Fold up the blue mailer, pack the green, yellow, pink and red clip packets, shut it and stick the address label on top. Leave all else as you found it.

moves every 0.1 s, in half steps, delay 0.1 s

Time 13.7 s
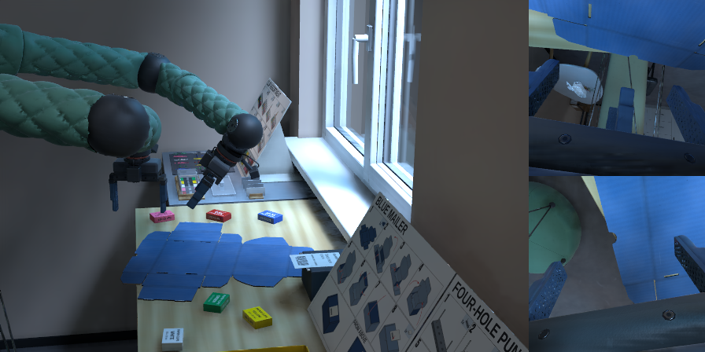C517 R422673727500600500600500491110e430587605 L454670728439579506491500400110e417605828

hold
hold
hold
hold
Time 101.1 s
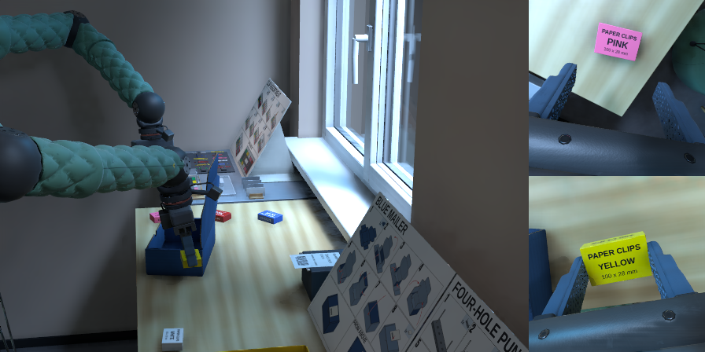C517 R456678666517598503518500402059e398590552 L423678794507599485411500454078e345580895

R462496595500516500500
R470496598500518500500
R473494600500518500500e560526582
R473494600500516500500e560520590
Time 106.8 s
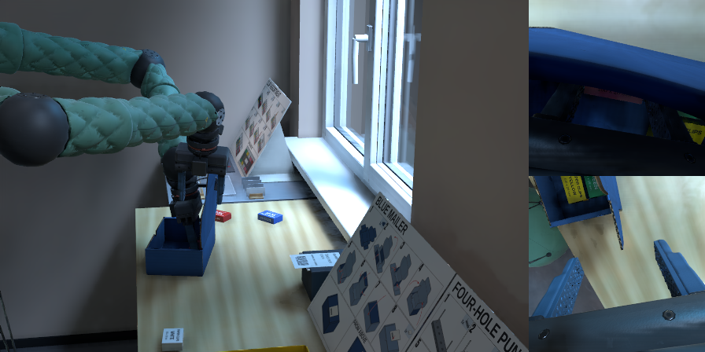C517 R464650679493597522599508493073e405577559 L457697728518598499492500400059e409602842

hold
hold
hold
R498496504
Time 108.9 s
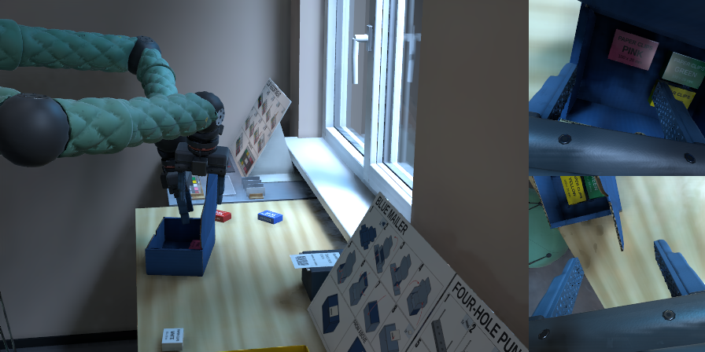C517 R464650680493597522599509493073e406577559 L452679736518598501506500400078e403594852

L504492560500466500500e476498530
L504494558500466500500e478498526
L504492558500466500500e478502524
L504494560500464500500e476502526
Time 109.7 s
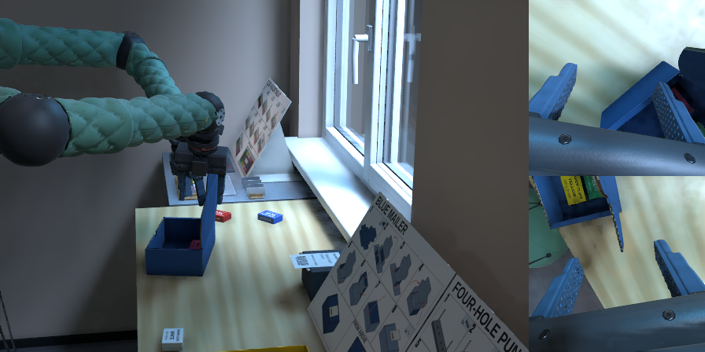C517 R464650680493597522599509493073e406578559 L455677762514599510556500417078e390592867

L520500555502466500500
L522500555500466500500
L524500553500466500500e492500507
L522502553500466500500e494500504
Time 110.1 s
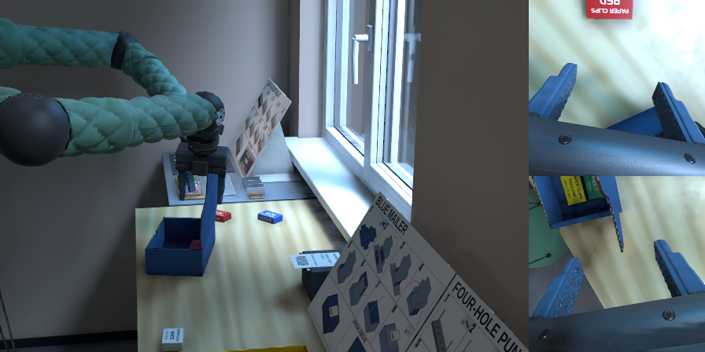C517 R464650680493597522599509493073e406577559 L459677774511599513576500435078e386592870

L517500541500474498500e496504502
L507498518502488498500e504508496
Le509506491
L498498498500500500500
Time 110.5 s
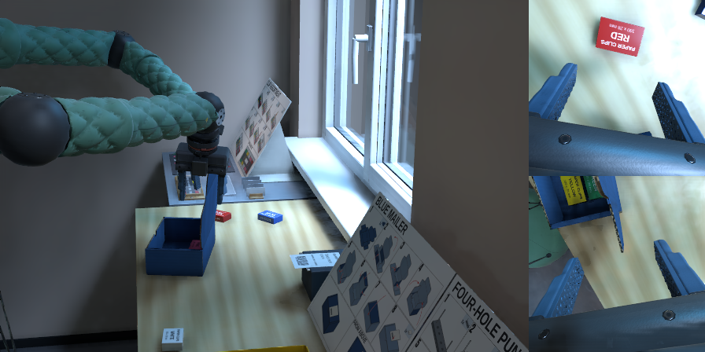C517 R464650680493597522599509493073e406577559 L463678781509598515585500448078e385592872

hold
hold
hold
L509524521
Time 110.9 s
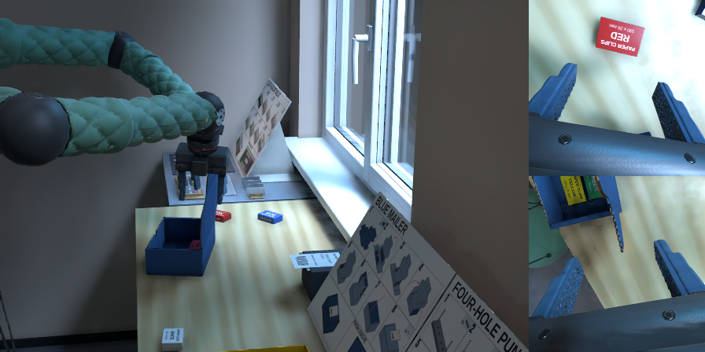C517 R464650680493597522599509493073e406577559 L463678781509598515585500448078e384593872

L521552539
L518570535e505528490
L511572521e513528483
L507564514
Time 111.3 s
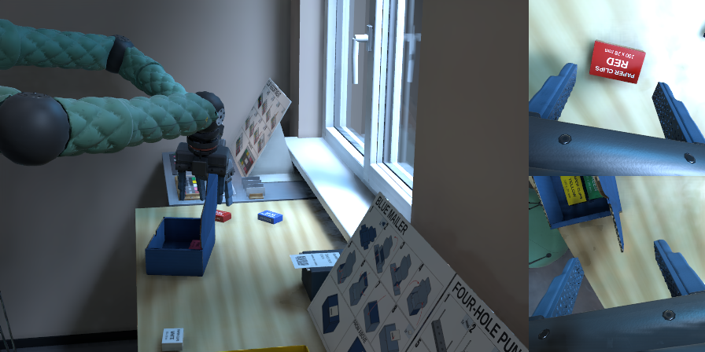C517 R464650680493597522599509493073e406577559 L467692788509599515585500448078e384597871

L503550508
L500526502
hold
hold
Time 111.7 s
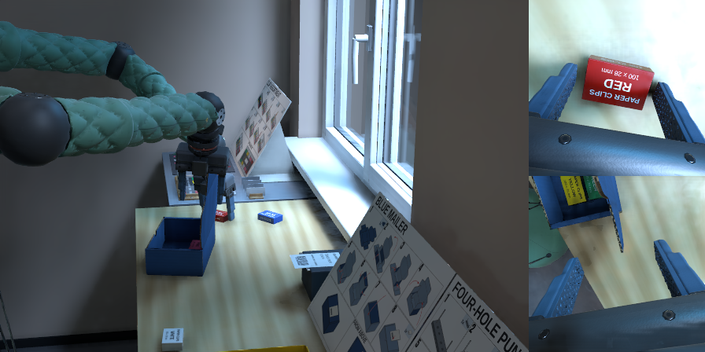C517 R464650680493597522599509493073e406577559 L467700789509598515585500448078e384601870

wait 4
L500496498
hold
hold
hold
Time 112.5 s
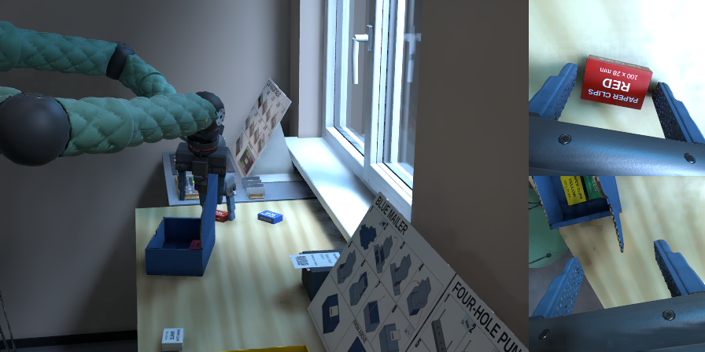C517 R464650680493597522599509493073e406577559 L467700789509598515585500448078e384601870

L498498500500500500460
L498498500500500500460
L498496500500500500460
L498496498500500500490
L496472494500500500490
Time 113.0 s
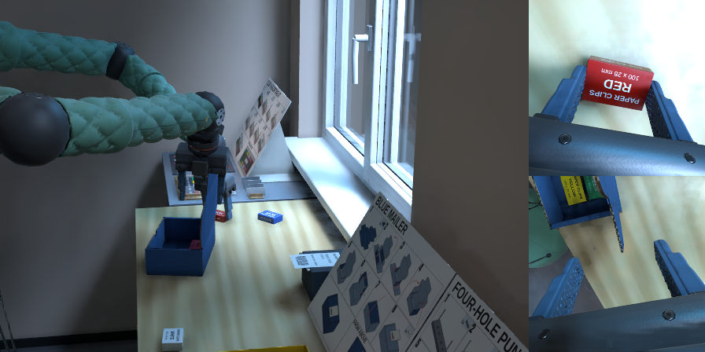C517 R464650680493597522599509493073e406577559 L467700789509599515585500448059e384601870

L491432489500500500490e508476499
L487410479500504500500e508466501
L480416467502510500500e514470495
L477438457502520500500e517484489
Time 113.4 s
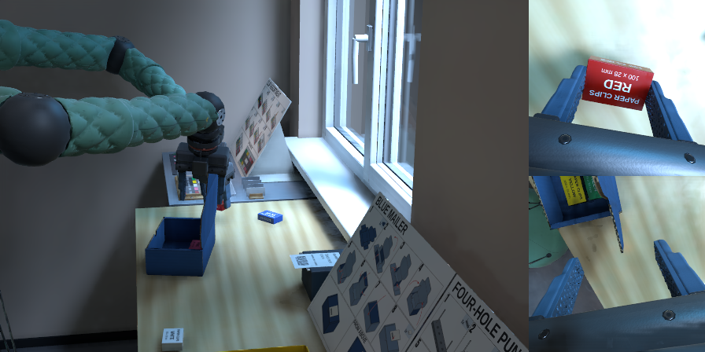C517 R464650680493597522599509493073e406577559 L465686786510598514584500446059e384594872

L474464448500528500500e521496483
L470482438500534502500e525500480
L470486436500536500500
L470486438500536500500
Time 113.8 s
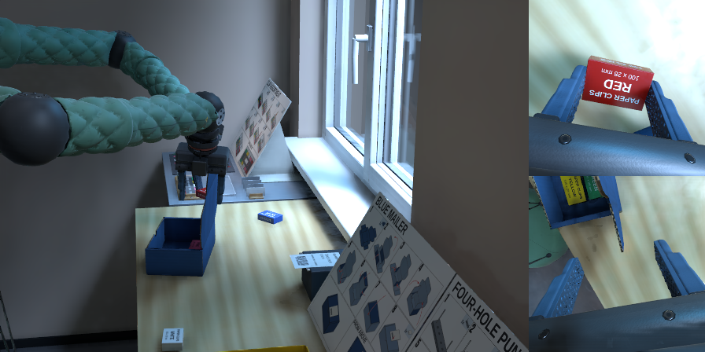C517 R464650680493597522599509493073e406578559 L460679774512598513570500428059e387592870

L468484438500536500500
L468486436500536500500
L470490434500536500500e534500468
L476494435500534502500e536502466
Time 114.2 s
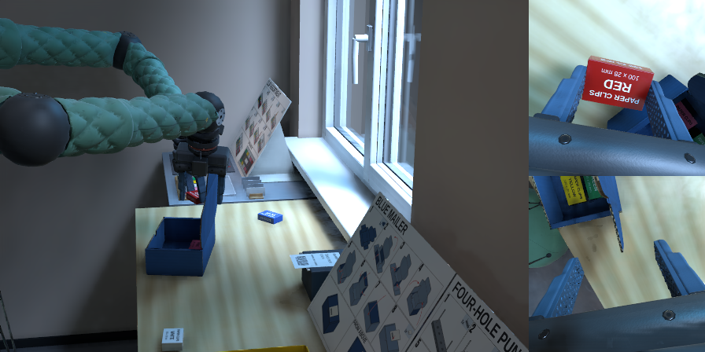C517 R464650680493597522599509493073e406577559 L453677760516598509548500412059e392592865

L479496431498536502500e538504461
L481498431498536500500e537506459
L484496433500536500500e539506455
L482498433500536500500e537510455
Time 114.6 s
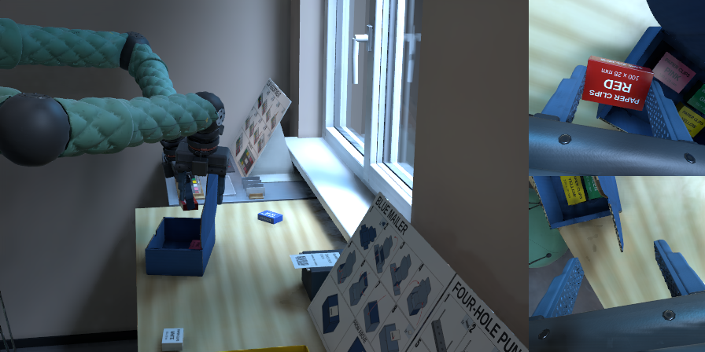C517 R464650680493597522599509493073e406577559 L450677746517599504522500403059e399592858

L481500431500536500500e537508455
L484512441500530500500e533514456
L487534453500524500500e527522460
L492562472498516498500e514540469
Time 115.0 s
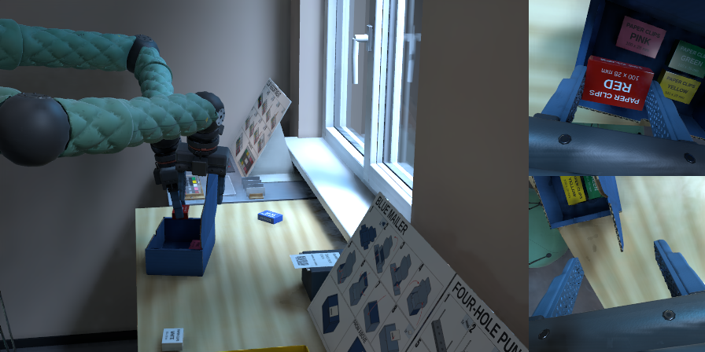C517 R464650680493597522599509493073e406577559 L446679732517599500498501400059e406595849

L495586488e506552474
L496584500e501548482
L496558502500500500500
L498532502
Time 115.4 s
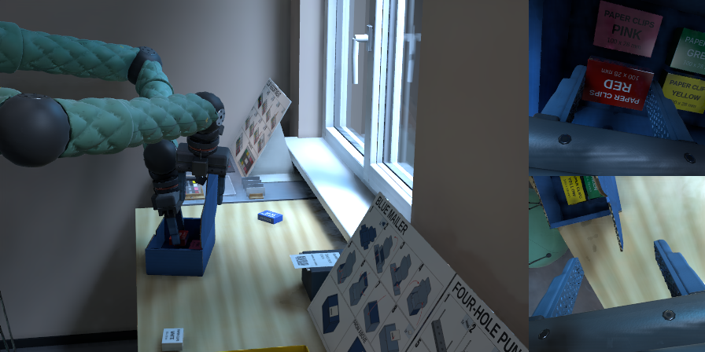C517 R464650680493597522599509493073e406577559 L446696729517598499492500400059e406603846

hold
L498498500
hold
hold
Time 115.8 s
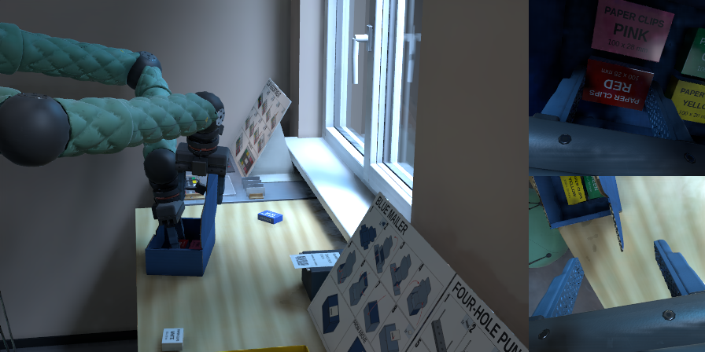C517 R464650680493597522599509493073e406577559 L446699729517599499492500400059e406604845

hold
R498496502498500500467 L498498502500500500514
L498498502500500500513
hold
hold
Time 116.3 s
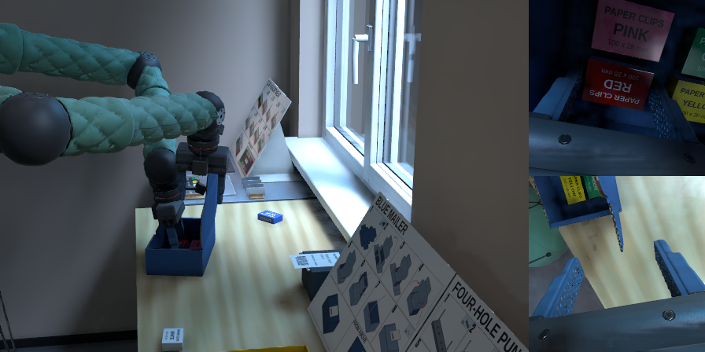C517 R464650680493598521599509493052e406577560 L446699729517599499492500400072e406604846

hold
hold
L498490500
L490450501
L484410503e501458514
